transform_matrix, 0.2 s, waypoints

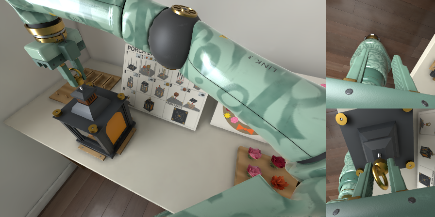R 540 93 315, 0 0 -100, 75 -66 0, 24. L 299 370 198, 0 -1 -100, 77 -63 0, 40. Base. Head -20 51. Camera 148 -25 582, 59 -22 -78, -35 -94 0
right matrix: 0.663 0.749 0.001 0.540 0.749 -0.663 0.002 0.093 0.002 0.000 -1.000 0.315; gripper: 0.024
left matrix: 0.633 0.774 -0.001 0.299 0.774 -0.633 -0.008 0.370 -0.006 0.004 -1.000 0.198; gripper: 0.040
base: 0.000 0.000 0.000
head: -0.357 0.890

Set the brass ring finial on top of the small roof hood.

right matrix: 0.651 0.759 0.003 0.543 0.759 -0.651 0.005 0.097 0.006 0.000 -1.000 0.316; gripper: 0.012
left matrix: 0.642 0.766 -0.003 0.299 0.766 -0.642 -0.005 0.370 -0.006 0.001 -1.000 0.198
head: -0.356 0.890
